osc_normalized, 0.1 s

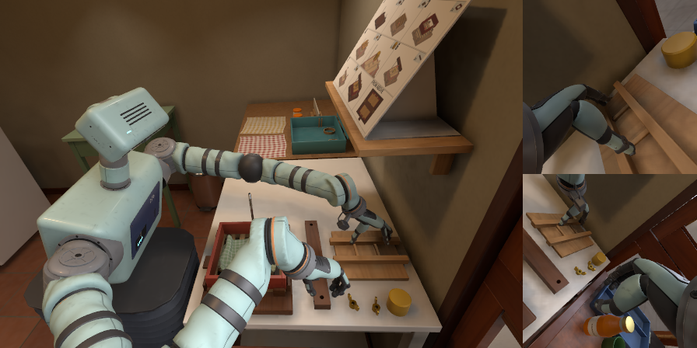R 604 -200 941, 0 0 -100, 99 15 0, 28, tips 13 19 104, 17 59 105, 4 60 105. L 766 24 839, -1 0 -100, -100 0 1, 81, tips 13 8 104, 18 -86 105, 3 -87 105. Base. Camera 541 -542 1455, -10 83 -55, 99 6 -8

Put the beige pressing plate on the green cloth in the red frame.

[0.000, 0.000, 0.000, 0.000, 0.000, 0.000, 0.29, 0.000, 0.000, 0.000, 0.000, 0.000, 0.000, 0.000, 0.000, 0.000, 0.000, 0.001, -0.068, 0.006, -0.017, 0.000, -1.00, 0.000, 0.000, 0.000, 0.000, 0.000, 0.000, 0.000, 0.000, 0.000, 0.000, 0.000, 0.000]
